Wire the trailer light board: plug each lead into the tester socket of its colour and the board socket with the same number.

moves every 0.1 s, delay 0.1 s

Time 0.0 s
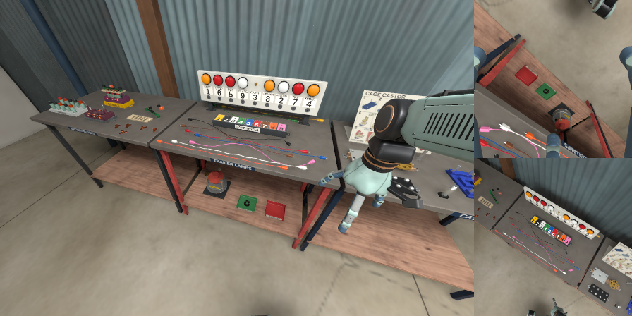C542 R575602319499600500400499501142t500418647i571541647m429541647e552511240 E501542

hold
B501501500
B503503499
B505506497
B508510496
B510513495
B513516493
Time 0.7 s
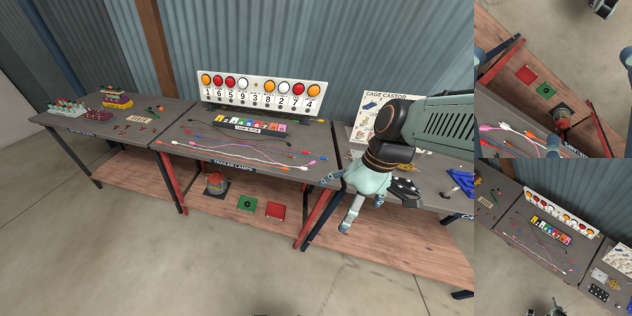C541 R575602319499600500400499501142t500418647i571541647m429541647e552511241 E501542

B515518492
B518521491
B520524490
B522527489
B524529488
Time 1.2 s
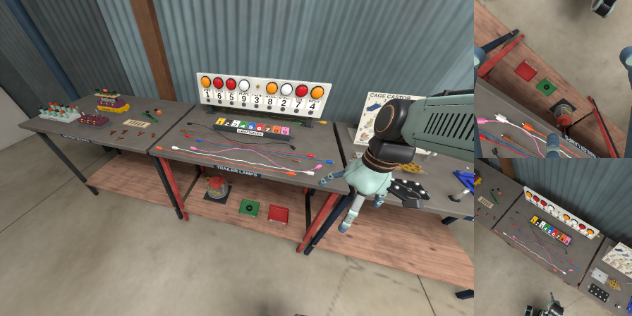C542 R575602319499600500400499501142t500418647i571541647m429541647e551511242 E501542

B526531486
B527532486
B528534485
B530536485
B531537484
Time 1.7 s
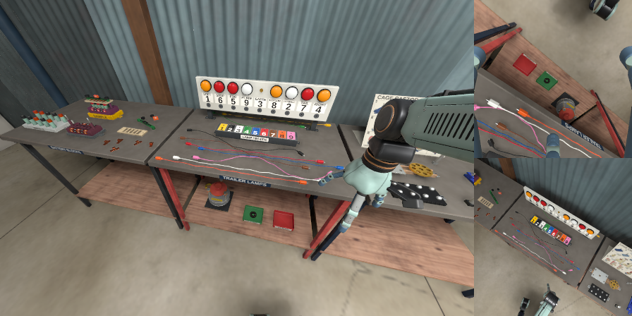C541 R575602319499600500400499501142t500418647i571541647m429541647e552511241 E501542

B532538484
B533539483
B533539484
B533539483
B533539483
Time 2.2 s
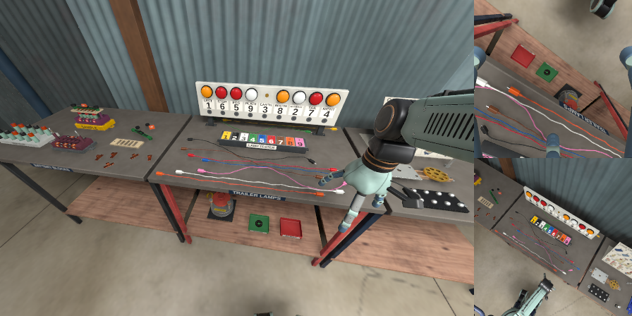C542 R575602319499600500400499501142t500418647i571541647m429541647e552511240 E501542

B532539483
B531538484
B532537484
B531536485
B529535485
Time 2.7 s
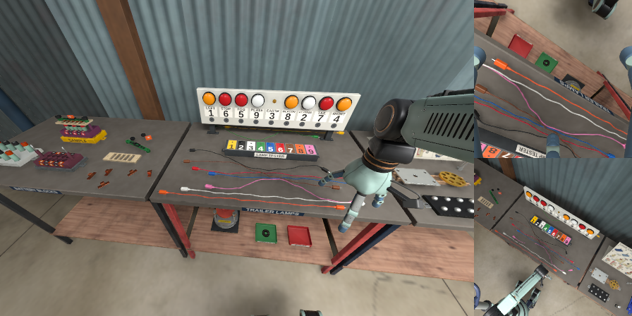C542 R575602319499600500400499501142t500418647i571541647m429541647e551511242 E501542

B527533486
B527532486
B525530487
B523528488
B521525490
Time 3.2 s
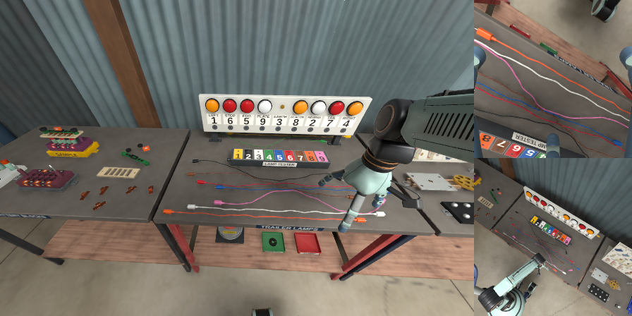C542 R575602319499600500400499501142t500418647i571541647m429541647e551511241 E501542

B519523491
B517520491
B514517492
B512514494
B509512495
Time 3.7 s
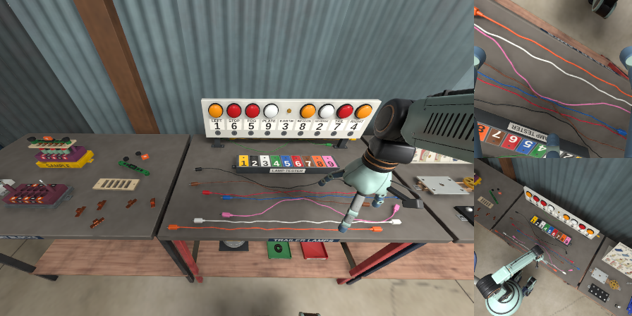C542 R575602319500600500400500501142t500418647i571541647m429541647e552511240 E501542

B507509496
B504505498
hold
hold
hold
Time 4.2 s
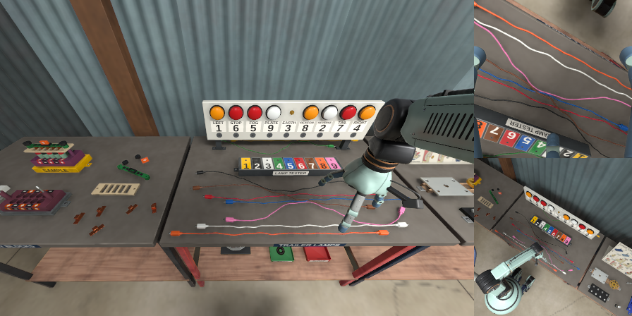C542 R575602319499600500400499501142t500418647i571541647m429541647e552511241 E501542

hold
hold
hold
E498501
E482507
E456518
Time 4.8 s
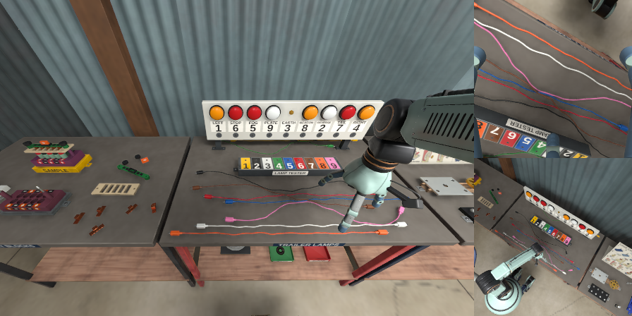C542 R573602320500600500400500499142t500418647i571541647m429541647e552511241 E500542

E432527
E426530
E444523
hold
hold
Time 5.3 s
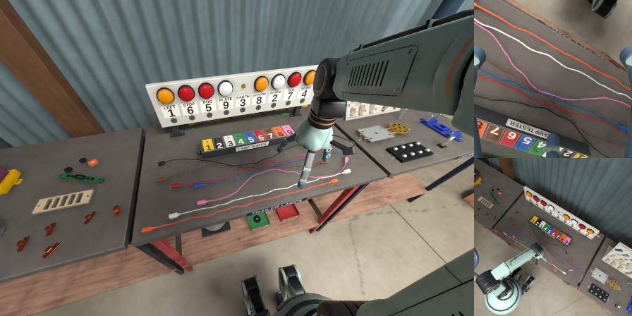C549 R543599339499600500405499469142t500418647i571541647m429541647e547509258 E483549

hold
hold
hold
hold
R505500505501499496500t500502500i498499500m502499500
R511501511502498492500t500512500i490494500m510494500
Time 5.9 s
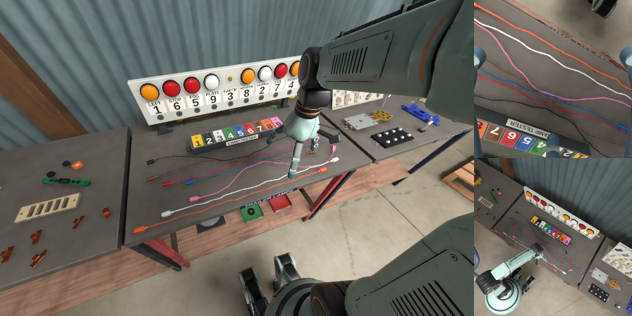C549 R542599340500600500405500467142t500418647i571541647m429541647e547509259 E482550

R518503519503499489500i490494500m510494500
R525503526504501487500t500510499i491495499m509495499
R531503533504502485500t500507499i491495499m509495499
R536504538505502483500t500506500i490495500m510495500
R539505540505502483500t500505500i489494500m511494500
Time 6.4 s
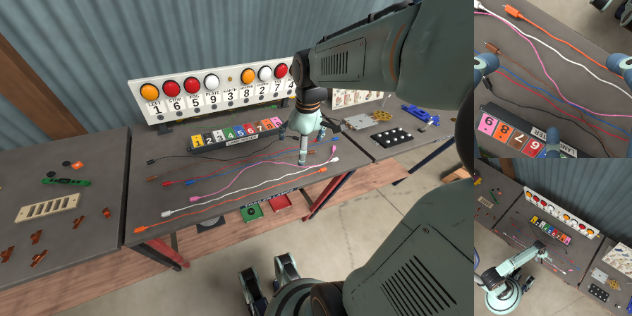C549 R555601354523597506408524468114t500434646i556532646m444532646e546511271 E482550

R540505540505501483500t500506500i489494500m511494500
R540505540506501483500t500507500i490494500m510494500
R539505539506501483500t500508500i490494500m510494500
R539506540506500484500t500509500i490494500m510494500
R540507540506500484500t500509500i490494500m510494500
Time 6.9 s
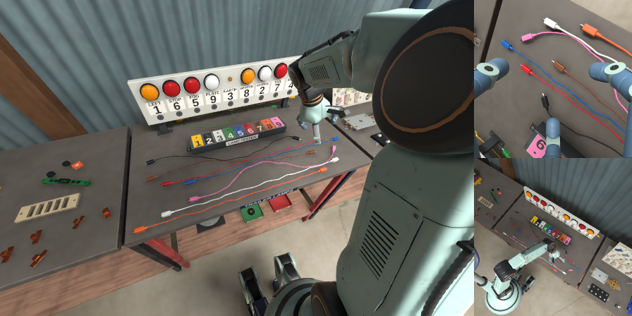C549 R579603378553583515421555474080t500446646i539523647m461523647e546518289 E482550

R537510536506499485500t500509500i490494500m510494500
R533514531505498487500t500512500i490494500m510494500
R526519523504498490500t500512500i490494500m510494500
R520523517503498492500t500512500i490494500m510494500
R513522510502498494500t500512500i496497500m505497500
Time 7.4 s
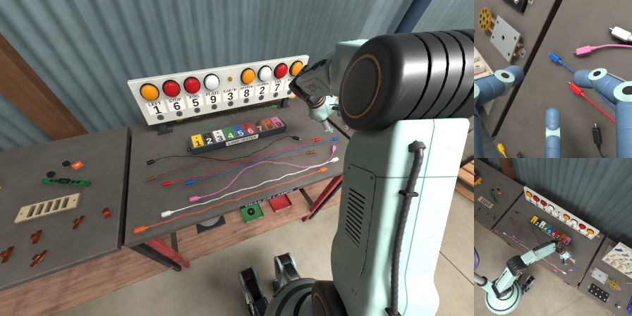C549 R594610393568570521433571477049t500461647i526515647m474515647e549528304 E482550

R507517504501498497500t500512500i496497500m504498500
R503510501t500506500i498499500
Rt500505498i489494496m511494496
Rt500504500i499500500m501499500
Rt500507498i492496497m508495497
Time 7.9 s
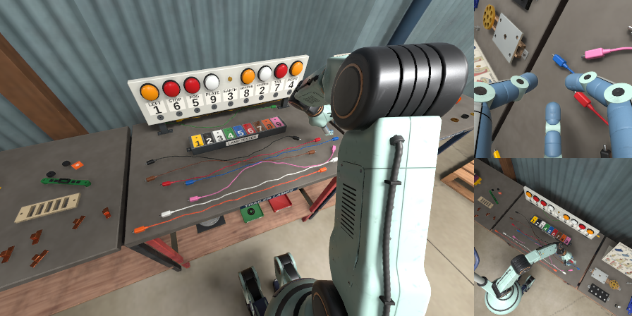C549 R597616395570567524437574477027t500474646i517509645m484510645e549530306 E482550

R501501500t500502501i504502502m496502502
R505507502500499499500
R509514503
R510517503501498500500
R510517503
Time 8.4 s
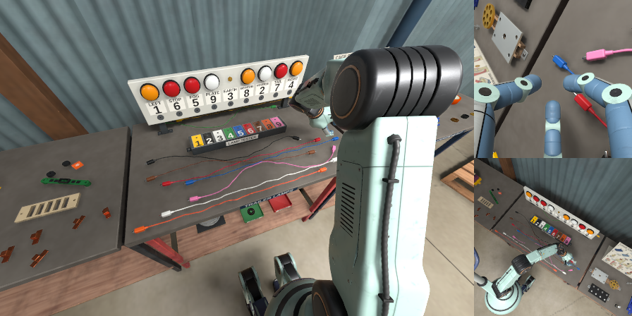C549 R600620396570567524438574476029t500477646i519511647m481511647e550531308 E482550

R510516503
R510517504500499500500
R511517504
R510515503
R506509502
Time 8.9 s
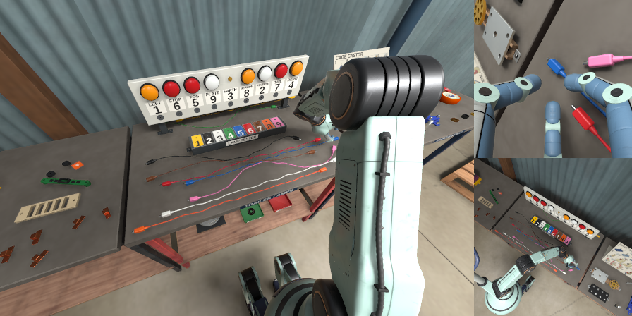C549 R605629398570567526438574475029t500477647i520511647m481511647e553536313 E482550

R502503501
hold
hold
R508503503
R517505507
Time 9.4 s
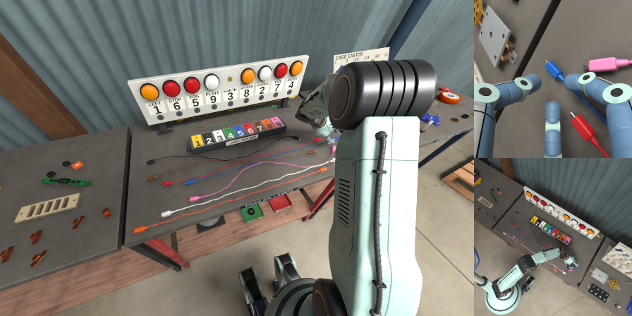C549 R609631399570567526438574476029t500477647i520511647m481511647e554537314 E482550

R521507509
R519508508
R514509506
R507510503
R503510501
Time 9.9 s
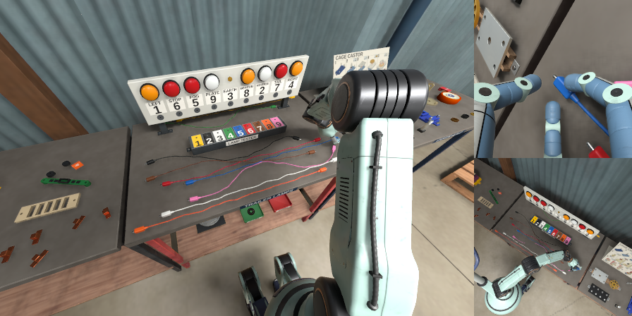C549 R616636403569567526438574475029t500477647i520511647m481511647e558542318 E482550

R501509500
R501506499
R500503498
R500501498
Ri500501500
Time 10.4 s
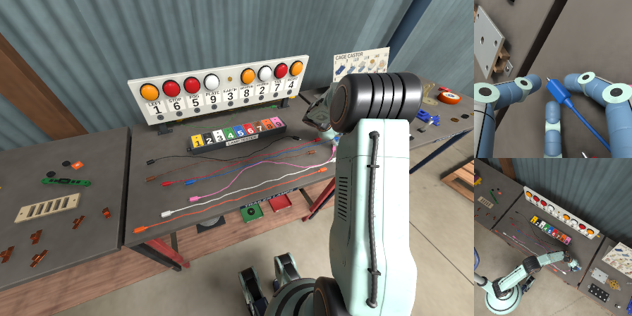C549 R616638402569567526438574475029t500477647i520510647m481511647e558543319 E482550

hold
hold
R500502500t500506500i494498500m506497500
R500503500t500512500i490496500m510494500
R500504500t500503499i496499498m505498498
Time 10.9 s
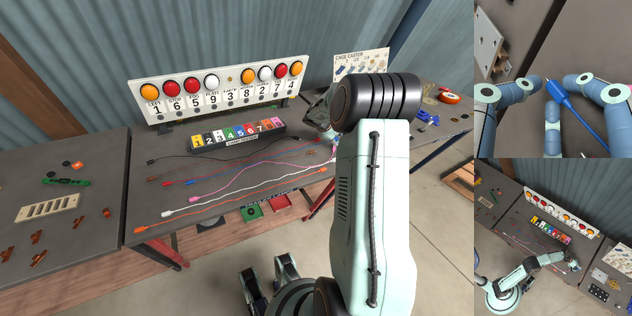C549 R616639402569567526438574475019t500483647i515508647m485508647e558543319 E482550

R501503500t500511495i485492492m515492492
R501503500t500517490i477487484m524488484
R500503500t500522487i471485479m529485478
R500502500t500517489i472488479m529487478
R500502500t500516490m529488479
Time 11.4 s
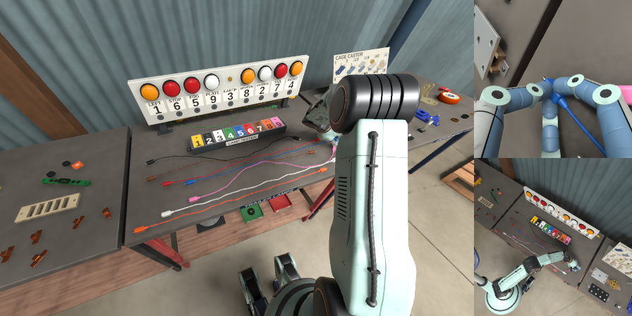C549 R616640402570567526438574475006t500491643i511502644m488502645e558544320 E482550

Ri472489480m529489479
hold
Ri472490480
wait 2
R497491500500502501500
R493480499501503503500
R484469499501504505500t500515491m530490479
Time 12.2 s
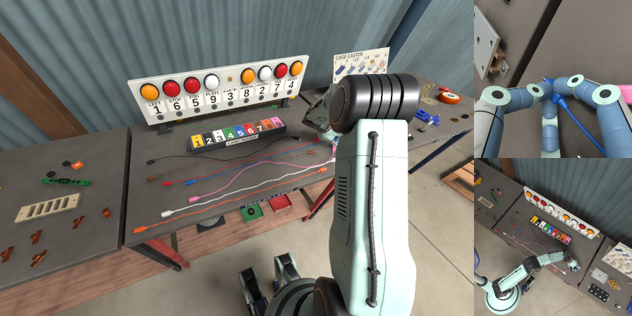C549 R615636402569568525436573477006t500492643i511503644m488503645e558542318 E482550

R475466497501506509500
R461469497500506513500
R450476497500506517500i471490479
R443484497499506520500
R441491497499504521500
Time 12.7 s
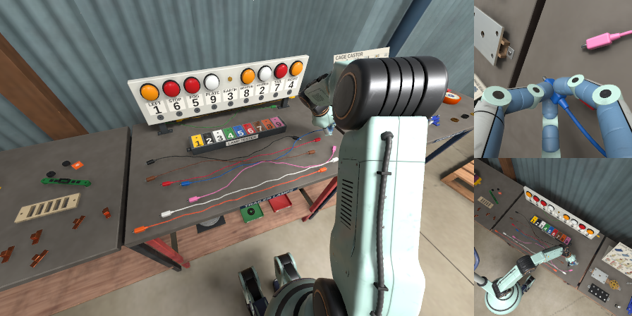C549 R596622400555581520420558485006t500492643i511503644m488503645e552533310 E482550

R439495497498503521500t500514491m530490478
R440496497497503522500m531490478
R440497498496502523500
R441497498496501523500m531491478
R440498497496500524500i470490479
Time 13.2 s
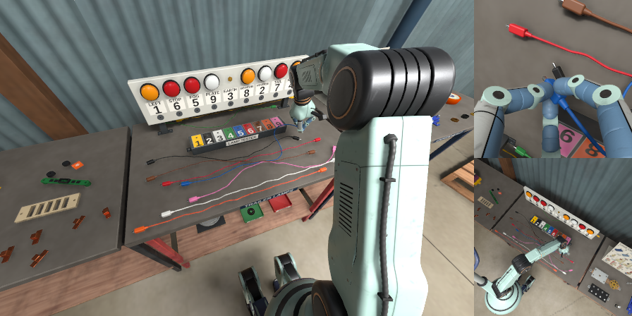C549 R563620398520597513403522487006t500492643i511503644m488503645e548531308 E482550

R441498497496500525500
R442498498495499525500i470490478
R442499499495499525500
R442500502494499526500
R444501506494499526500t500513492
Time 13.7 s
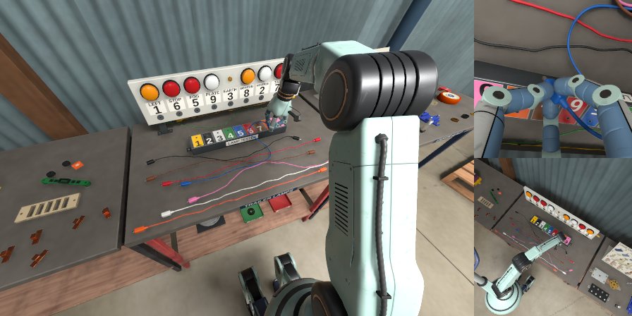C549 R526619396472596503405473487006t500492643i511503644m488504645e546534311 E482550

R448503515494499525500
R456505521495500522500
R467506525496500517500i469490477
R478506525497500512500m531491477
R487506521498501508500
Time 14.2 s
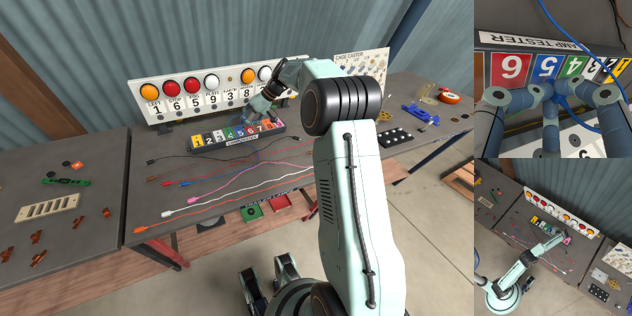C549 R505619405443582495419443489006t500492643i511503644m488504645e545552325 E482550

R493504515m532491477
R497502508501501502500t500512492
hold
Rt500512493
hold
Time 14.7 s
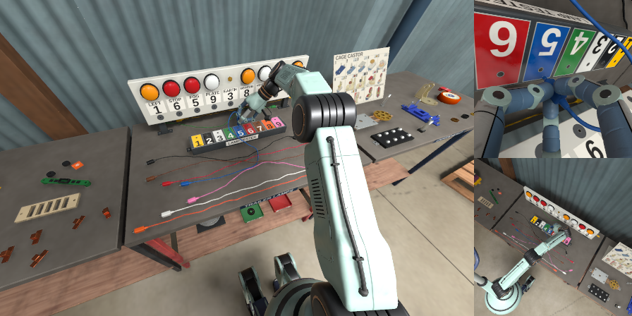C549 R502621410438579495422438491006t500492643i511503644m488504645e546557328 E482550

Ri468491476
R500503500500500502500
R500506500500500503500
R500507499501500503500i469491477m531491478
R500507499501500503500t500511493
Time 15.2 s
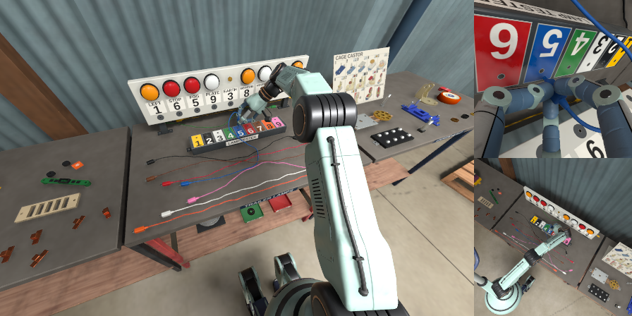C549 R502623410436576495424436491006t500492643i511503644m488504645e546557328 E482550

R500506499m532491477
R500506500i468491476
R499506500
R500508500i469491478m531492478
R500510500t500510494
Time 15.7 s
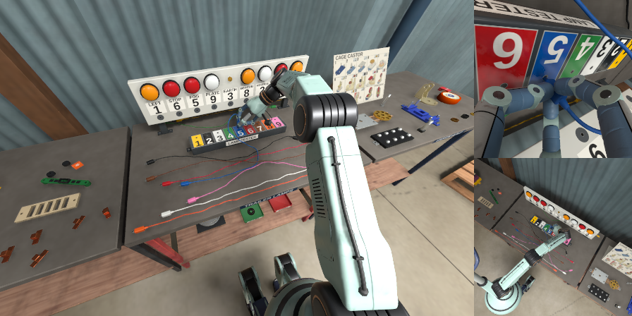C549 R502625410434575496425434490005t500492643i511504644m488504645e546558329 E482550

R500510501
R499509501
Ri469490477
Rt500508495m532490477
hold
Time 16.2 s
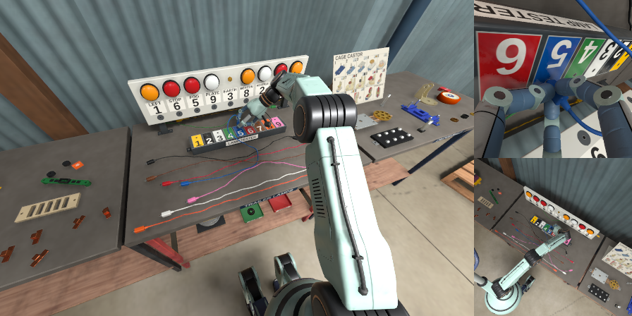C549 R502626410434575496425434490005t500494642i511505644m488505645e546558329 E482550

R499507500
R499509500t500507496m532491477
R499510501
R499510501
Ri468490477
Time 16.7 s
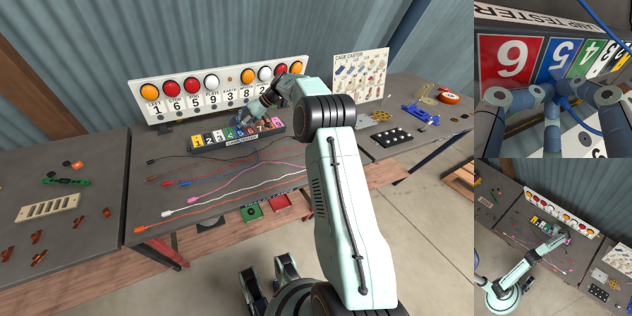C549 R502627410434575496426434490005t500494642i511505644m488506645e546558329 E482550

hold
Rt500506497
hold
R499505500
R499503500
R499500501i468490476
R499499501t500506496
R499499500m533491476
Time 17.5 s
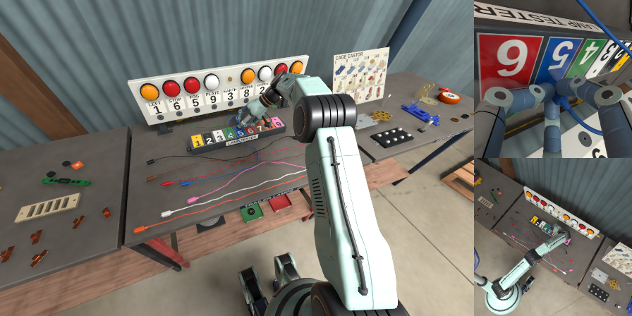C549 R502626410435575496425434490006t500493643i511505644m488505645e546558329 E482550

Rm534490475
Ri467490475m534491475
Rm533491476
Rt500505497i476489483m525490483
Rt500502499i490497495m510498495
Rt500499500i501501500m499501500
Rt500498500i502503500m498502500
R500500501t500496500i504503500m496503500
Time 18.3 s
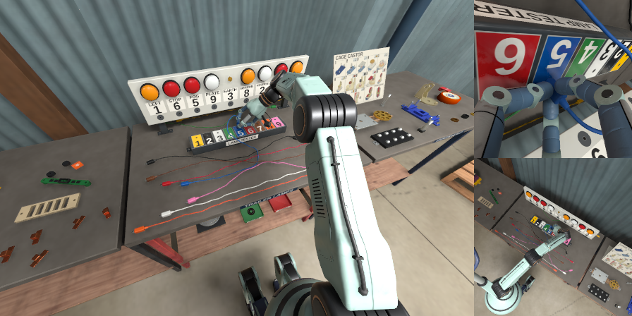C549 R502626410435576496425435490009t500491643i513505645m486505645e546558329 E482550

R501498500t500489502i506506501m494506501
R503496500t500489502i507507501
R507491500500500498500t500492502i504504501m497504501
R512485500501500495500i501501501
R522477499501500489500t500498501
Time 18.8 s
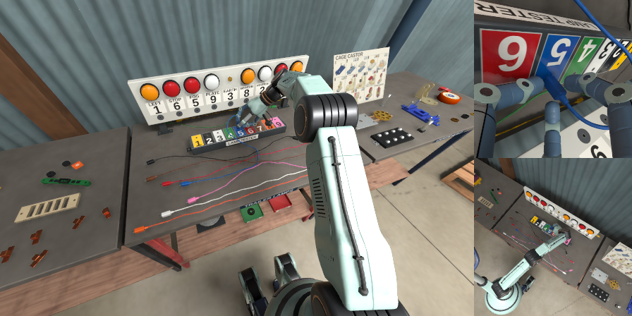C549 R504624410436577496424436490028t500479645i520511646m481511646e547556328 E482550

R531474497501501484500
R539479494501503478500
R544486492502505474500
R546494490502505471500
R546500490502504470500
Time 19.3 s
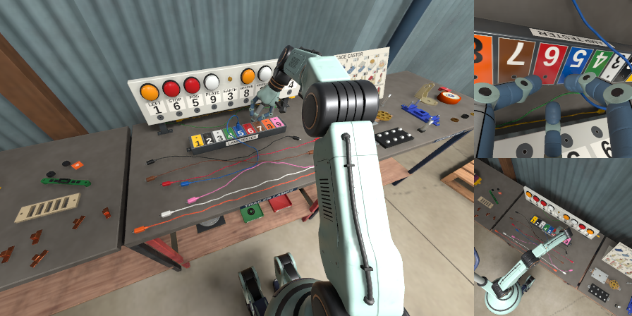C549 R527614407473596502404473494029t500478646i520511646m481511646e547544320 E482550

R545503490502503470500
R546504489502501469500
R547505488503500469500
R548506488503498469500
R549507488502496470500
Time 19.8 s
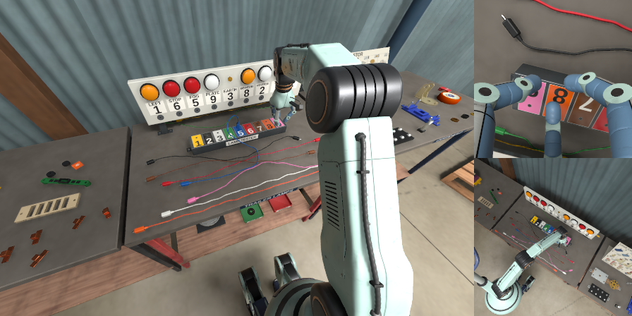C549 R554616402527596508404527495029t500478646i519511646m481511646e544536313 E482550

R549508489501495470500
R546511490501493473500
R542515491501492475500
R535520493500492480500
R526524495499492485500
